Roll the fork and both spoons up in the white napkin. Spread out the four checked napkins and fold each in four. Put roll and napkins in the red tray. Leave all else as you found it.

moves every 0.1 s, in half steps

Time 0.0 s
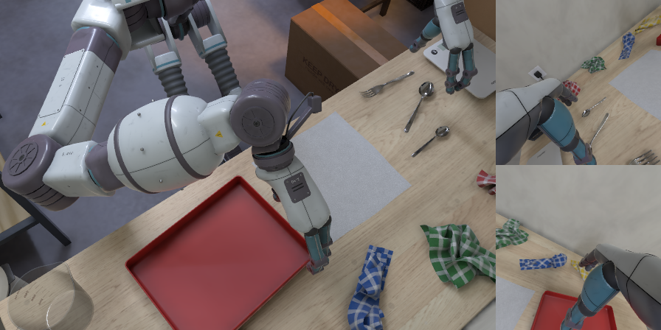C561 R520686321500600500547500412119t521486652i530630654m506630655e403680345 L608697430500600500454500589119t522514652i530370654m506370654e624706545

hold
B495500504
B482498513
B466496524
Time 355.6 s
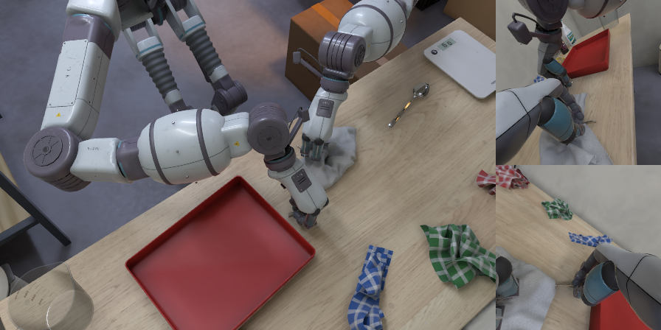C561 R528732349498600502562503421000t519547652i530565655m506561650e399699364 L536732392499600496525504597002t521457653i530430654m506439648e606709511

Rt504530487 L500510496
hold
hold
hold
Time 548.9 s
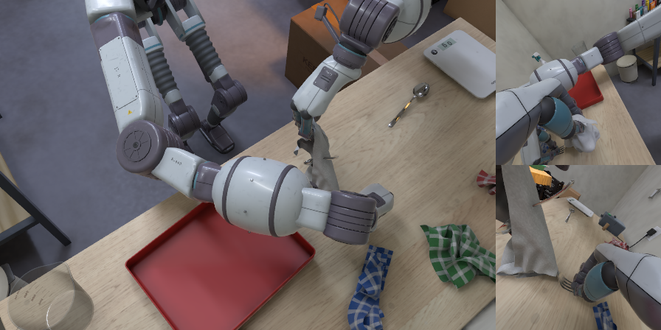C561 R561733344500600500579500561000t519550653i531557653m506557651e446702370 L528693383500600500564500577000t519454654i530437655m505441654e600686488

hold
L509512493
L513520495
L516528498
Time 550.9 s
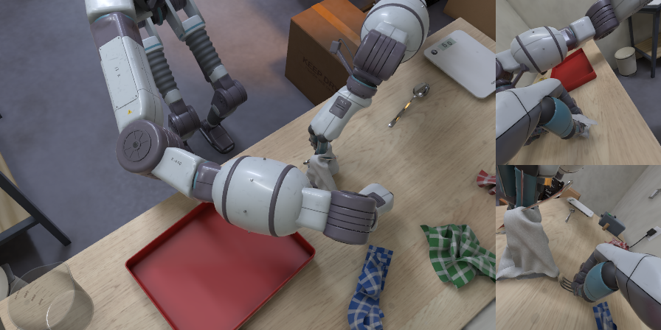C561 R561733344500600500579500561000t519550653i531557653m507558651e446702370 L541719387500600500564500577000t519454654i530437655m505441654e604702502

L511522495e503500508
L509516495
hold
hold
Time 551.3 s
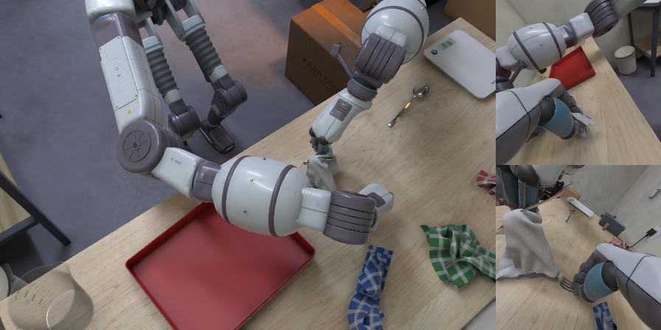C561 R561733344501600500579500561000t519550653i531557653m507558651e446702370 L541722387500600500564500577000t519454654i530437655m505441654e605702503

hold
Lt506463484i498524489m502510495
Lt505473489i499515493m501502497
Lt503496496i500492500m499487500
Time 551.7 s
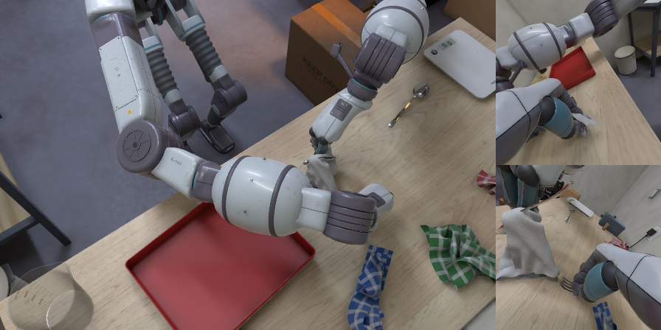C561 R561733344501600500579500561000t519550653i531557653m507558651e446702370 L542722387500600500564500577000t520454654i530438655m508440654e605702503

L505508492t501514499i499479500m498477500
Lt502519500i500478500
Rt504519493i499496497m499501501 Lt500519501i500482499m500486500
Lt500507501i500493500m500487500
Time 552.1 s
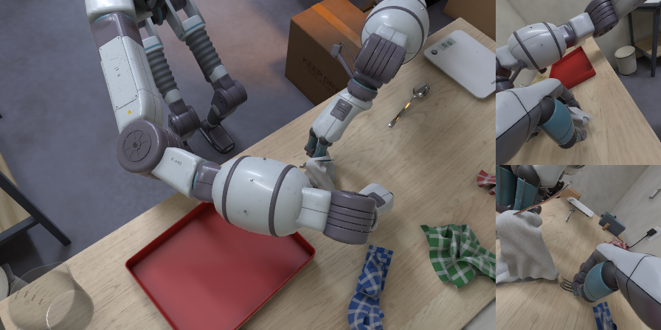C561 R561733344500600500579500561000t519550653i531557652m507559651e446702370 L542722387500600500564500577032t521469653i530415655m506418654e605702503

Rt505522492i498494497m500500501 Li500499500m500489500
Rt506529487i498487494m501497499 Lt500499500
Rt506530487m501496498
Rt507529488m500496499 Lm501500501
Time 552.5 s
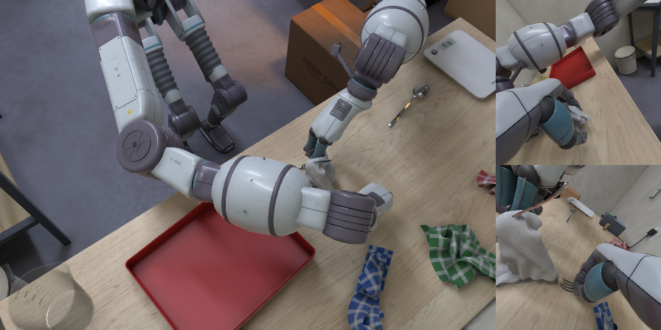C561 R561733344500600500579500561000t518551653i528558652m507559651e445702370 L541722387500600500564500577039t521470653i530414655m505407654e605702503

Rt507531487i500487494 Lm501502501
Rt507530487 Lm500504500
Rt507526490i501490496m500498499 Lm500504500
Rt506525490i501491496 Lm500504500
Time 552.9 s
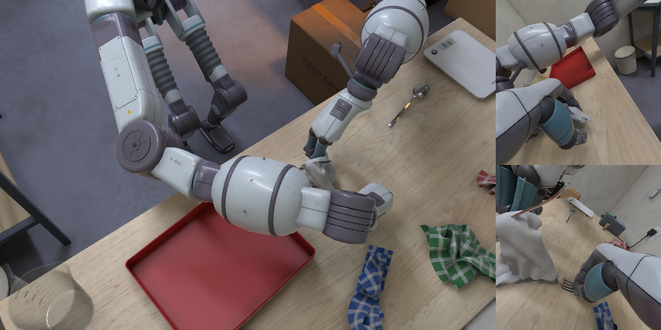C561 R561733344500600500579500561000t518551653i529558652m506559651e445702370 L541722387500600500564500577037t521470653i530414655m506411654e605702503

Rt506524491i500492496 Lm500503500
Rm501499500
Rt506526489i498490495m501498499
Rt506529488i499488495m501496499
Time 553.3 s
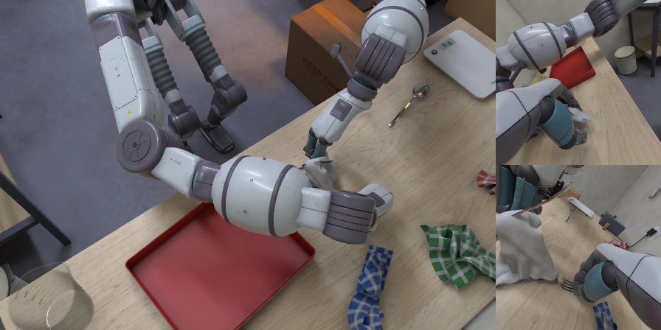C561 R561733344500600499579500561000t518551653i530558652m506560652e445702370 L541722387500600500564500577036t521470653i530414655m506413654e605702503

Rt507531486i499486494m500495498
Rt507530487i499487494 L507506493t500499500i500502500m500502500
Rt505523491i498492496m500498499 L505492494t500500501i500501500m500501500
Rt505522492i498493497 L504478496t501494499i500504499m500502499
